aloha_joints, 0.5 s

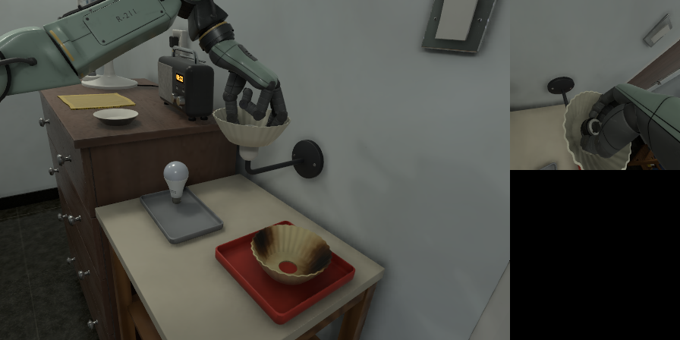R joints -12 33 85 -27 -91 42, 750 57 244, 0 0 -100, 79 -61 0, 40, tips 24 26 149, 31 84 150, 9 87 150, -14 52 67. Torso joints 734. Camera 474 -481 421, 44 80 -40, 89 -44 9
[-0.203, 0.575, 1.483, -0.471, -1.597, 0.731, 0.35, 0.024, 0.026, 0.149, 0.031, 0.084, 0.150, 0.009, 0.087, 0.150, -0.014, 0.052, 0.067, 0.734]

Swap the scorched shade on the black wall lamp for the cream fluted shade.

[-0.203, 0.576, 1.486, -0.474, -1.605, 0.733, 0.42, 0.025, 0.023, 0.149, 0.031, 0.087, 0.150, 0.009, 0.094, 0.149, -0.014, 0.052, 0.067, 0.734]
